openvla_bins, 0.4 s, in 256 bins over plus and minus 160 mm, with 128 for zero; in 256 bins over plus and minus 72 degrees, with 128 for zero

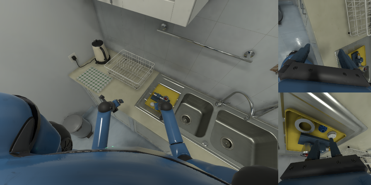R 157 104 923, -7 4 100, -99 11 -7, 33. L -175 98 855, 9 4 99, 82 -56 -5, 94. Base. Camera 1757, 0 -54 -84

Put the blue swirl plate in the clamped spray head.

128 140 146 128 128 128 89 128 128 128 128 128 128 255 128 128 128
